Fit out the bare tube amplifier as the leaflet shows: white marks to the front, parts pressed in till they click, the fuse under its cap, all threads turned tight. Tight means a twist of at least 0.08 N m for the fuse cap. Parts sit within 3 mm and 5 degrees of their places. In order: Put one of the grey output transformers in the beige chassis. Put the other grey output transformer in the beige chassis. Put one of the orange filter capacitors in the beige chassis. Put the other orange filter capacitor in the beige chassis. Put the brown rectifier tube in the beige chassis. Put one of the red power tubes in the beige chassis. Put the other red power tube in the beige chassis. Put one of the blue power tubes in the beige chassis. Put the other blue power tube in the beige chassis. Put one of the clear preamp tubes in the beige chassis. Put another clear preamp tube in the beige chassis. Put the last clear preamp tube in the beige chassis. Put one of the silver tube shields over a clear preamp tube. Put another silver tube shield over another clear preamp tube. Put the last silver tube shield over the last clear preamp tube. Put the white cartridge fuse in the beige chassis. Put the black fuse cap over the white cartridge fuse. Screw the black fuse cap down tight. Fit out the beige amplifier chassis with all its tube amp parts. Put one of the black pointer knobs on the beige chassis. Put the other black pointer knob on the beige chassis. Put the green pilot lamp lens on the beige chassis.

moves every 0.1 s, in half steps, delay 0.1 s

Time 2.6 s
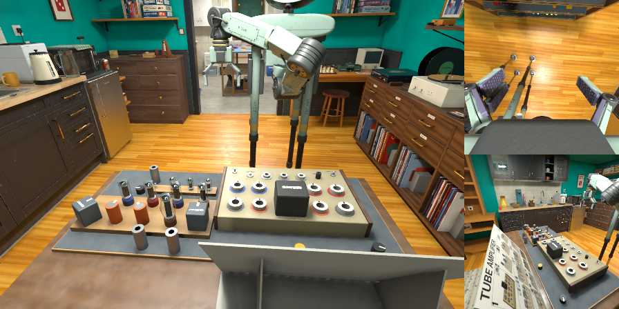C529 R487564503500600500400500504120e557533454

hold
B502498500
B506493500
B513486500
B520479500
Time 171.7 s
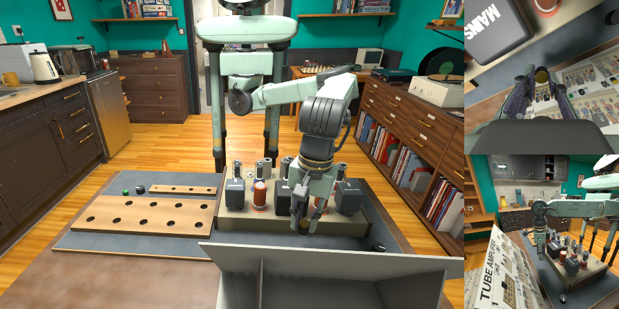C529 R538602351500600500585500448024e574547434

R537422581503444501500e538472571
R541438588503434501500e538474580
R543452591503428501500e541482583
R541466592503426501500e538490583
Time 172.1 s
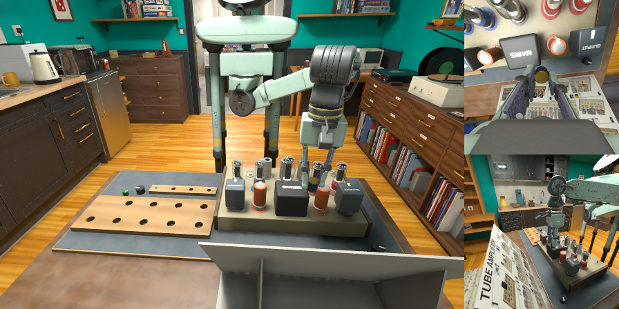C529 R546584367500600499599500484024e581539450

R541476588503426501500e533492583
R541488588503424501500e533506583
R542498589503424501500e536520584
R544514593503428501500e535532589
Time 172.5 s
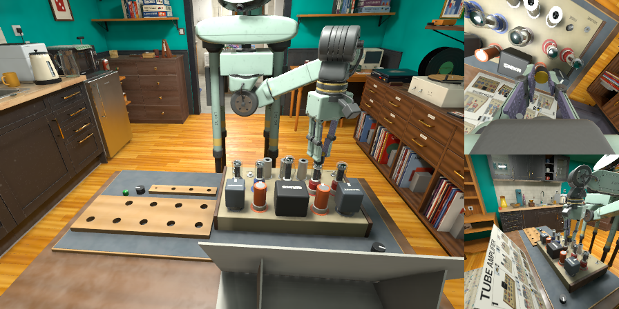C529 R554578387500600499592500538024e589537468

R544530595503430501500e530528600
R537550581500446500500e520526592
R529568562500462500500
R517572534503480501500
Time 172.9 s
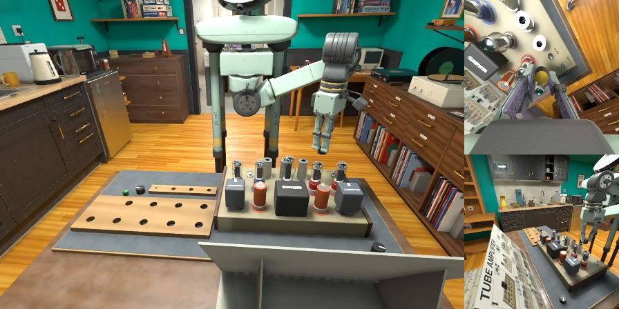C529 R563584406500600499564500577024e595543489

R507568515503490501500
R500550504
R501530502
R500512500
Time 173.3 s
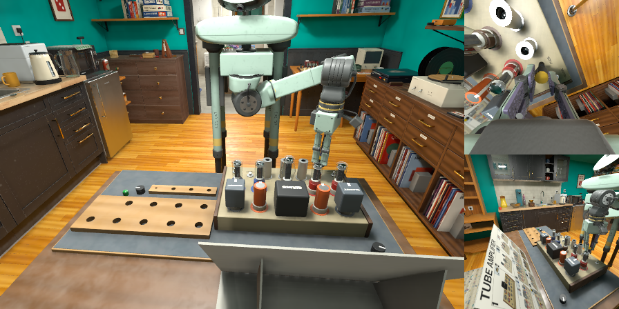C529 R565598411500600501556499583024e597549494

R500504500
hold
hold
R500510500
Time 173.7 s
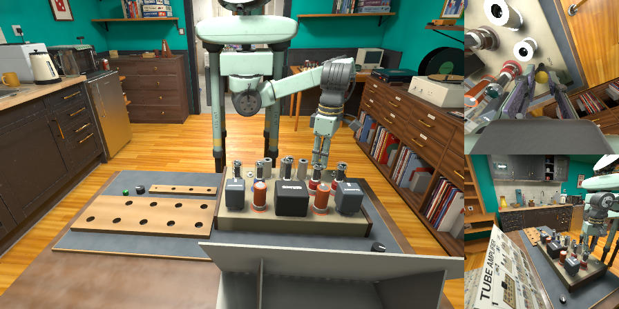C529 R565600411500600500556500583024e597549494

R500518500
R500518500
R500514500
R500514500
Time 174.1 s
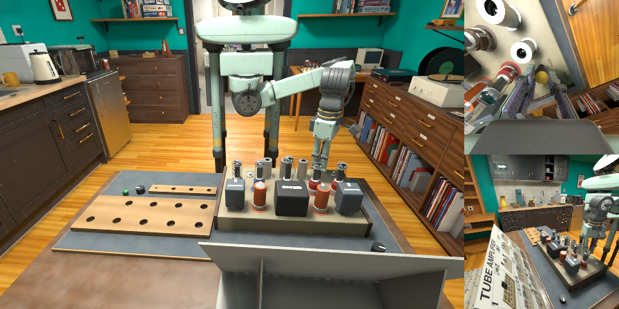C529 R565603411500600500556500583024e598551494

R500514500
hold
hold
hold
